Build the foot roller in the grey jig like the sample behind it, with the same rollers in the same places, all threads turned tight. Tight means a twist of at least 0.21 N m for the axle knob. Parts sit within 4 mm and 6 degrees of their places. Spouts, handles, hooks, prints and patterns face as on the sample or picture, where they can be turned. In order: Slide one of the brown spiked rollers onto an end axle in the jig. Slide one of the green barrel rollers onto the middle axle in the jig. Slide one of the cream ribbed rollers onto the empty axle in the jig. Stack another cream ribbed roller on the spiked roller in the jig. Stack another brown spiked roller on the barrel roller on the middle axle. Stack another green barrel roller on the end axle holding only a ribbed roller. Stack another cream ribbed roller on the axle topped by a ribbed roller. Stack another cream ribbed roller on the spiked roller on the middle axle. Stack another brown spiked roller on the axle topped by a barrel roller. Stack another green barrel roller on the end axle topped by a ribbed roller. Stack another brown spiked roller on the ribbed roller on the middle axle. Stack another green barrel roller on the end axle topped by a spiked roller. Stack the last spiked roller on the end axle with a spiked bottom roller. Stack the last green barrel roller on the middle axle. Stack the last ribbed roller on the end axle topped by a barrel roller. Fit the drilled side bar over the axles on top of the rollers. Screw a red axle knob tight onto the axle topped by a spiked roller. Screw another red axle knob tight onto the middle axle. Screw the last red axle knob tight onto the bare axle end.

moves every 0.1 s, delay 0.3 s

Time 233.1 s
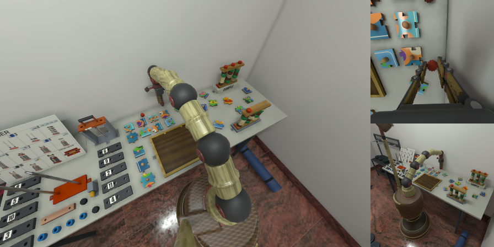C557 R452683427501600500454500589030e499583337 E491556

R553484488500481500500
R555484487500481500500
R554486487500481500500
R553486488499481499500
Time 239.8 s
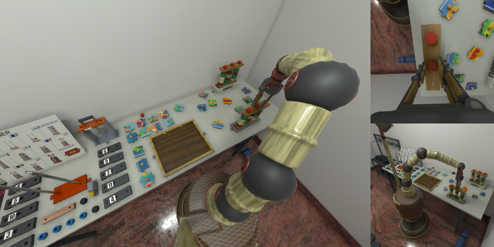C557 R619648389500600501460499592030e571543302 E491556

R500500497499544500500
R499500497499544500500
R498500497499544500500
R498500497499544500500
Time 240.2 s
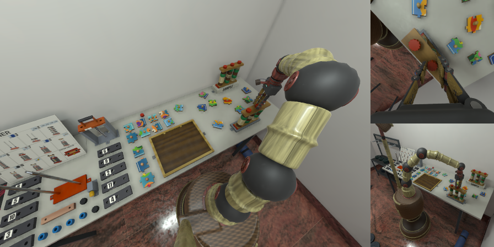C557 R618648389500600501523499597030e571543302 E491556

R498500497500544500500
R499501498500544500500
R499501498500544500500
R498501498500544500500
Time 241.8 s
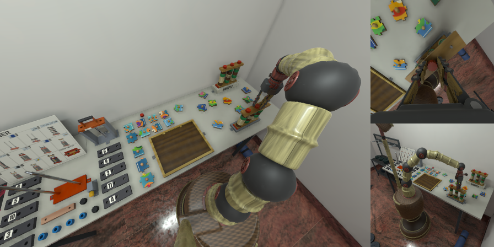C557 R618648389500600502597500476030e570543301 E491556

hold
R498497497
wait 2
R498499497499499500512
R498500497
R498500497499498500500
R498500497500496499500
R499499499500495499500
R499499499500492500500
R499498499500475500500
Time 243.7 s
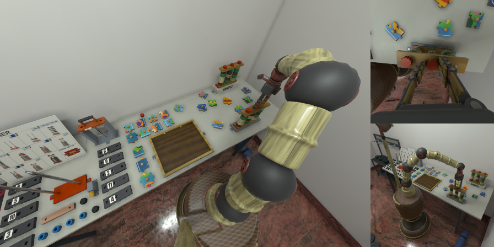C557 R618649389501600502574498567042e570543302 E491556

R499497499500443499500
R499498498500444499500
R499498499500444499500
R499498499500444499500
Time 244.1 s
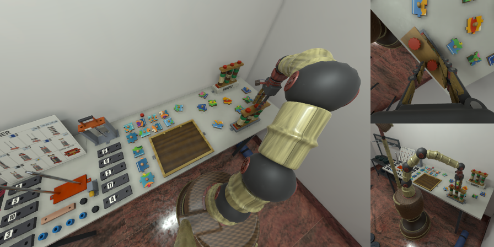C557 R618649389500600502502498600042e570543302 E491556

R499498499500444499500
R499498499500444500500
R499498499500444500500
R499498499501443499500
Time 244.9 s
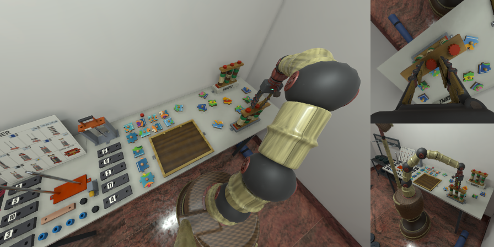C557 R618649389499600502400499497042e570543302 E491556

R499498499500444499500
R499497499501444499500
R499498499501444499500
R499498499500444499500
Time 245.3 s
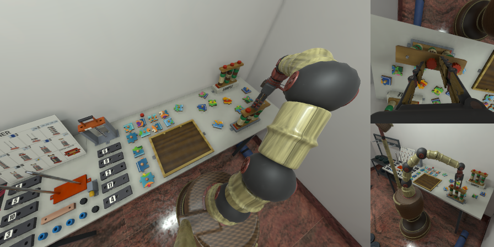C557 R618649389499600502433501426042e570543302 E491556

R499498499500443499482
R499498499500443499500
R499498499500448499500
R499498499500467500500
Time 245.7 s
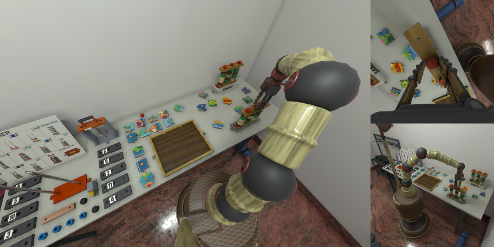C557 R618648389500600501508502400042e570543302 E491556

R499498499500487500500
hold
hold
hold
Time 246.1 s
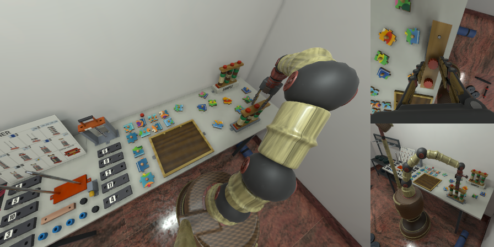C557 R618648389500600501569501428039e570543302 E491556

hold
R498498499500523501500
R498498499500545501490
R498498499500556501500
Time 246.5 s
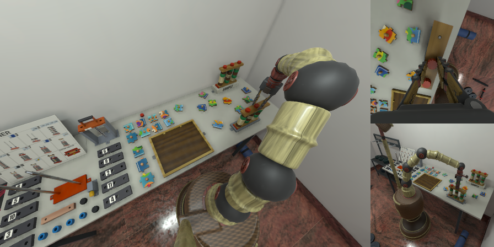C557 R618648389500600501571501429030e570543302 E491556

R498498499500557501500
R498498499500558501500
R498498499500558501500
R498498498500558501500
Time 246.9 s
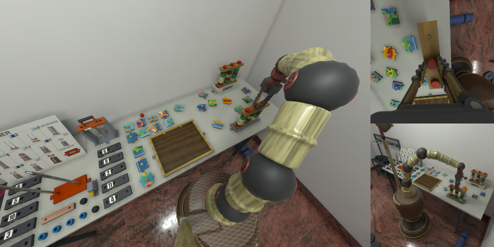C557 R617648389500600501528501404030e570543302 E491556

R498498498500558502500
R497498498500558502500
R497498498500557502500
R497498498500557502500
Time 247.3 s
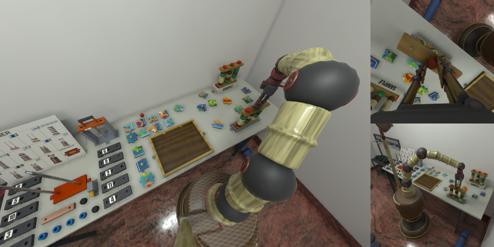C557 R618648389500600502449502414030e570543302 E491556

R497498498500558502500
R496498498501558502500
R496498498501558503500
R496499498501558503500
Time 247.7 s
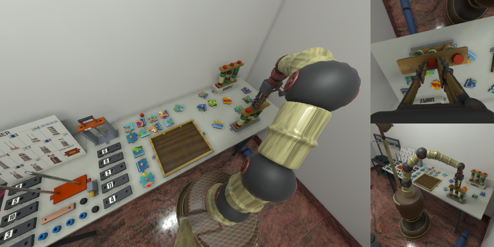C557 R618648389501600502402501478029e569543301 E491556

R496499499501558503500
R496499499501557503500
R496499499501557503500
R496499499502558503500
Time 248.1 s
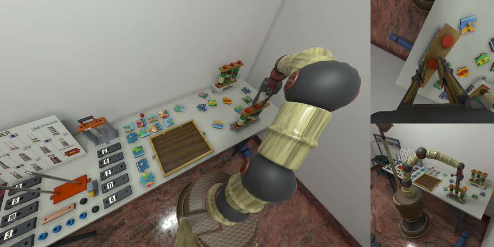C557 R618648389502600502418500557029e569543301 E491556

R496499499502558503500
R497499499502558502500
R497499499502558502500
R497499499502558501500
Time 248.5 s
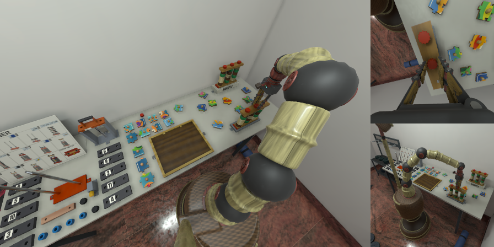C557 R618648389502600501485500599029e569543302 E491556

R497499499502558501500
R497499499502557501500
R497499499502557501512
R498499499501558501500
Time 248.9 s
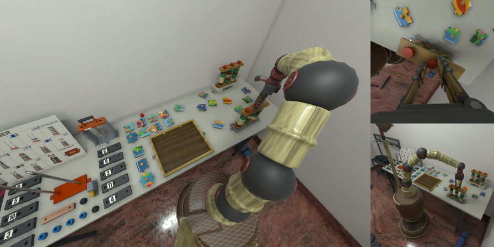C557 R618648389501600501563499578029e570543302 E491556

R497499498501554501500
R497499498501533501500
R498498499500507501500
R499498499500478500500
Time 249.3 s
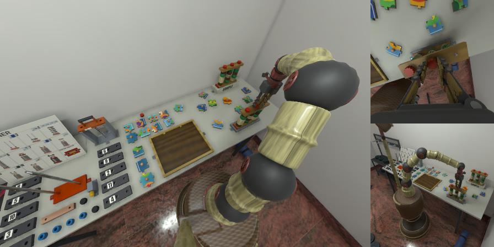C557 R618649389501600501600499508029e570543302 E491556

R500498499500457499500
R500498498500446499500
R499498499500443500500
R499498499500443500500
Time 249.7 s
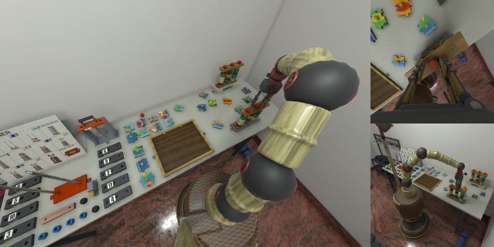C557 R617649389500600502600500492042e570543302 E491556

R500498499500443499500
R500498499501444499500
R499498499500444499500
R499498498500443499500
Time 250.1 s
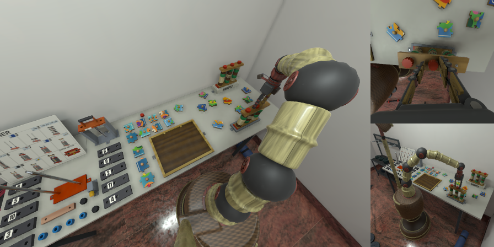C557 R617649389500600502575499566042e570543302 E491556

R499498499500443499500
R499498499500444499500
R499498499500444499500
R499498498500443500500
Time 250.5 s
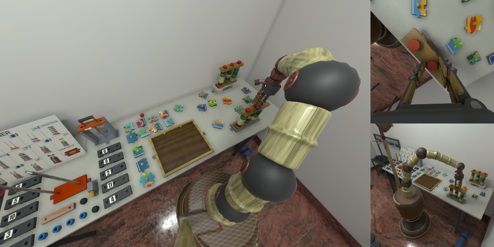C557 R617649389501600502504498600042e570543302 E491556

R499498498500443500500
R500498499500443499500
R500498499500444499500
R499498499500444499500
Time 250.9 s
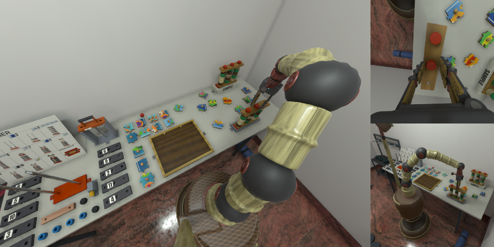C557 R617648389500600502430498571042e570543302 E491556

R499498499501443499500
R499498499501443499500
R499498499500444499500
R499498499500444499500
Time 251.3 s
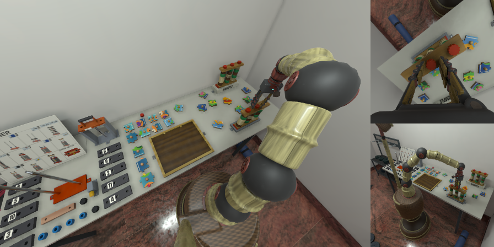C557 R617649389499600502400499498042e570543302 E491556

R499498499500443499500
R500498499500443499500
R499498499500443499500
R499498499501444499500
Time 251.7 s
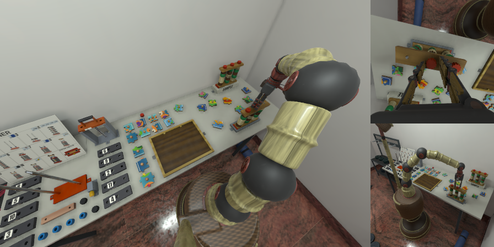C557 R617648389499600502433501426042e570543302 E491556

R499498498501444500482
R499497498500444499500
R500498499500447499500
R499498500500466499500
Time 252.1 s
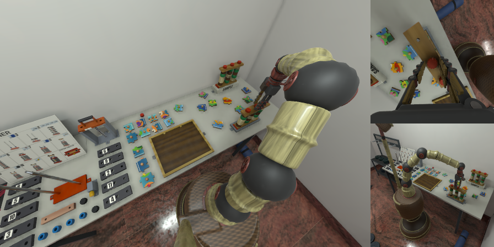C557 R617648389500600501508502400042e570543302 E491556

R499498499500487500500
hold
hold
hold
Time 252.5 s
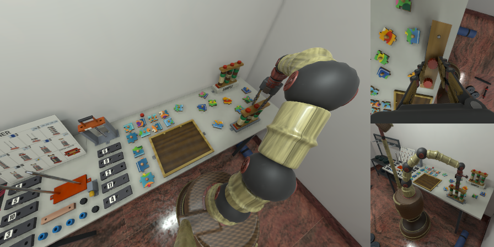C557 R618648389500600501570501428032e570543302 E491556

hold
R499498499500522500490
R499498499500545501500
R499498499500556501500
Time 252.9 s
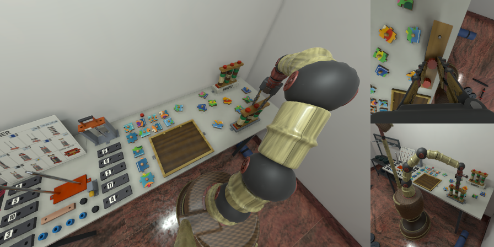C557 R617648389500600501571501430030e570543302 E491556

R499498499500557501500
R499498499500557501500
R498498499500557501500
R498498498500557501500
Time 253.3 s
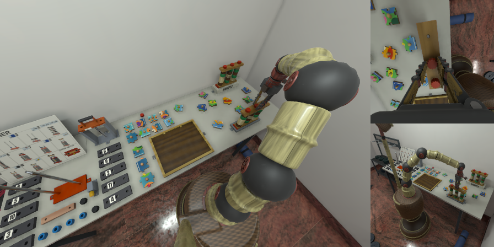C557 R618648389500600501528501404030e570543302 E491556

R498498498500557502500
R498498498500557502500
R498498498500557502500
R497498498500557502500
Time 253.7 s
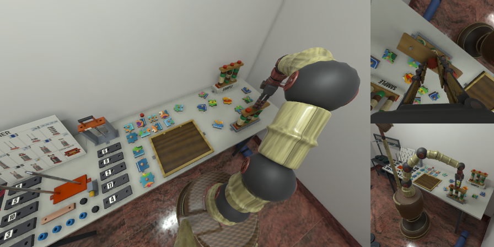C557 R617648389500600502448502414030e570543302 E491556

R497498498500557502500
R496498497500557502500
R496498498500557502500
R496499498501557503500
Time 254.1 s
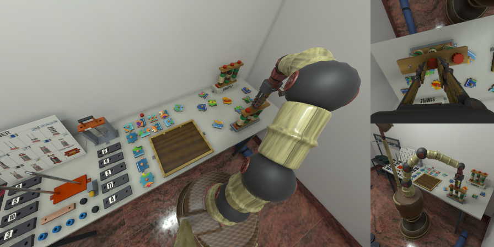C557 R618648389501600502402501479030e569543301 E491556

R497499498501557503500
R497499498501557503500
R496499498501557503500
R496499498502557503500
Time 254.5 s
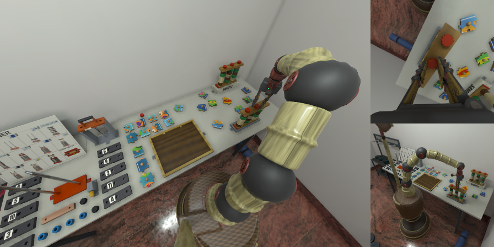C557 R618648389502600502418501557030e569543301 E491556

R496499499502557503500
R496499499502557503500
R496499499502556502500
R497500499502556501500
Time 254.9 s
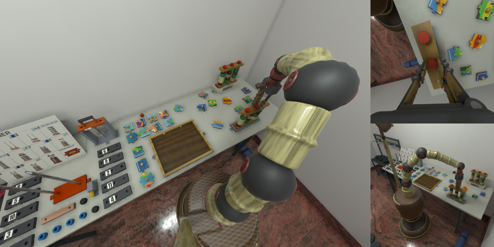C557 R618648389502600501486499599030e569543302 E491556

R497500499502557501500
R497500499502557501500
R497499499501557501512
R497499499501557501500
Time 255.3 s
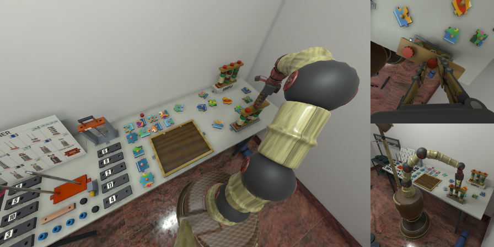C557 R617648389501600501562499578030e569543302 E491556

R497499499501553501500
R498499499501533501500
R498499499500507501500
R499498499500477500500
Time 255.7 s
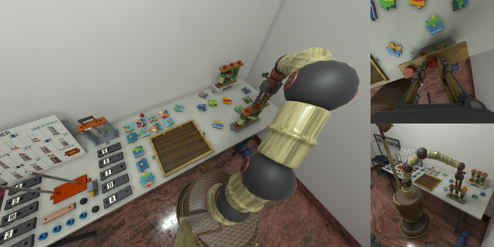C557 R617649389501600501600499507030e569543302 E491556

R500498499500455500500
R500498498501445499500
R499498498501444499500
R499498498500443499500
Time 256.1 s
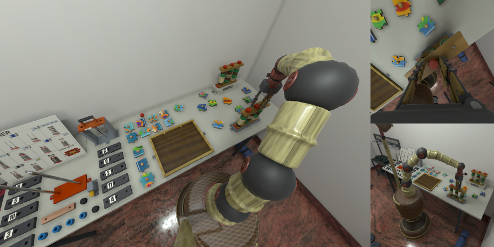C557 R617649389500600501600500492042e570543302 E491556

R499498499500443499500
R499498499500443499500
R499498499500444499500
R499498499500444499500
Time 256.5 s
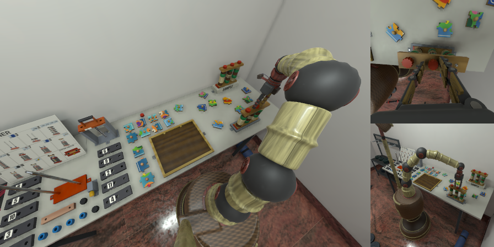C557 R617648389501600502575498566042e570543302 E491556

R499498499500443500500
R500498499500443499500
R500498499500444499500
R499498498500444499500
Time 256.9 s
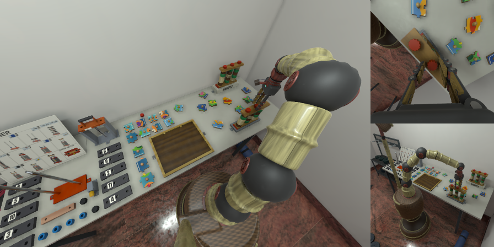C557 R617649389501600503504497600042e570543302 E491556

R499498499500443499500
R499498499500443499500
R499498499500443499500
R499498499500444499500
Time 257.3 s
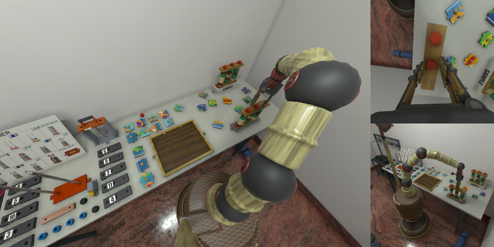C557 R617648389500600503430498571042e570543302 E491556

R500498498500444499500
R500498499500443499500
R499498499500443499500
R499498499500444499500
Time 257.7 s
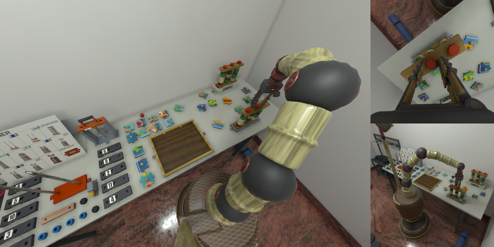C557 R617648389500600502400500498042e570543302 E491556

R499498499500444499500
R499498499501443500500
R499498499501443500500
R500498498500444499500
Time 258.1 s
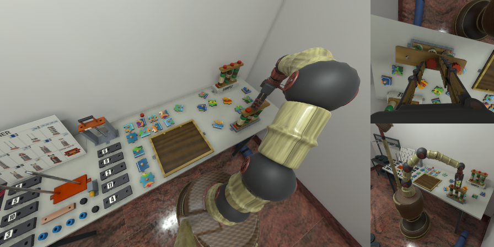C557 R617648389500600502433501426042e570543302 E491556

R499498499500444499482
R499498499500443499500
R499498499501447499500
R499498499501466499500
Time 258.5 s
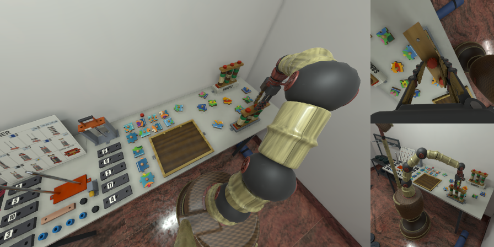C557 R618648389499600501508501400042e570543302 E491556

R499498499500487500500
hold
R499498499
hold
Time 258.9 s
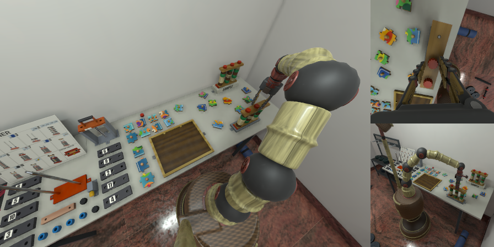C557 R617648389500600502570501429039e570543302 E491556

hold
R499498499500523500500
R499498499500546500490
R499498499500556501500
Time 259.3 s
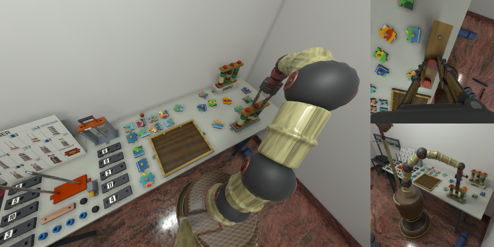C557 R617648389500600501571501430030e570543302 E491556

R499498499500556501500
R499498499500557501500
R499498499500557501500
R499498499500557501500
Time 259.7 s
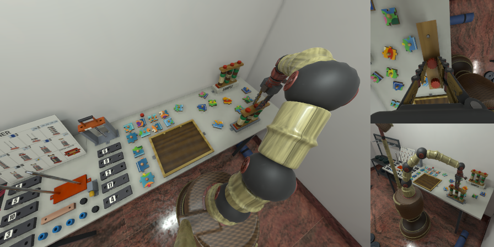C557 R618648389500600502527502404030e570543302 E491556

R498498498500557501500
R498498498500557502500
R498498498500557502500
R498498498500557502500
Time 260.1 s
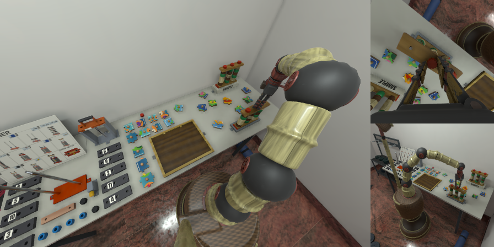C557 R618648389500600502448502414030e570543302 E491556

R497498497500557502500
R497498497500557502500
R496498497500557502500
R496499498500557503500
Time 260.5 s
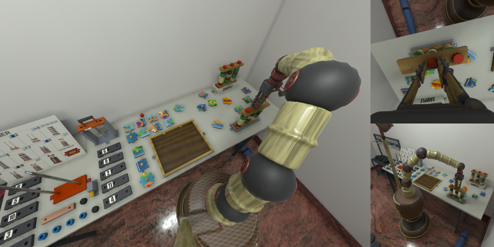C557 R618648389501600502402501479030e570543301 E491556

R496499498501557503500
R496499498501557504500
R496499498502557504500
R496499499502557503500
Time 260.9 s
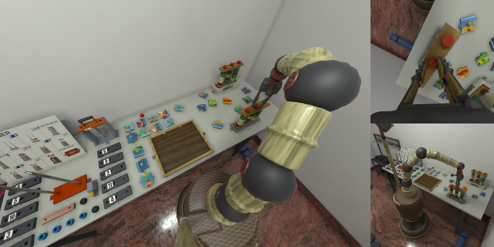C557 R618648389503600502418501557030e569542301 E491556

R496500499502557503500
R496500499502557503500
R497500499502557502500
R497500499502557501500
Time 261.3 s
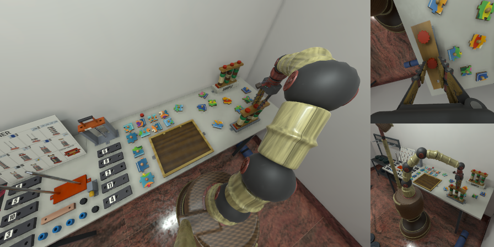C557 R618648389502600501486499599030e569543302 E491556

R497500499502557501500
R497500499502557501500
R497499499502557501512
R497499499501557501500
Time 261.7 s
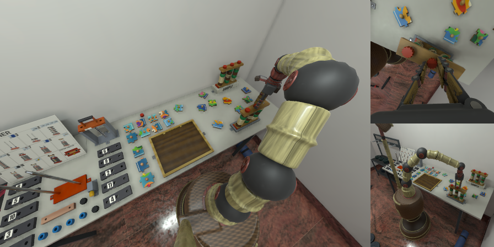C557 R618648389501600500563499578030e569543303 E491556

R497499499501553501500
R498498499501533500500
R499498499501507500500
R500498499500477500500
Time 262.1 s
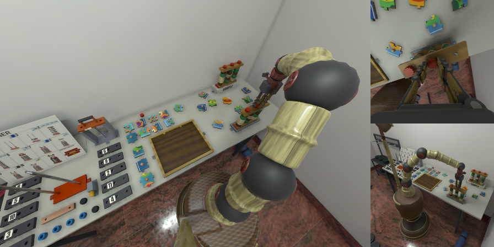C557 R617649389500600501600500507032e570543302 E491556

R500499499500455500500
R500498499500445499500
R499498498501444499500
R499498498500444499500
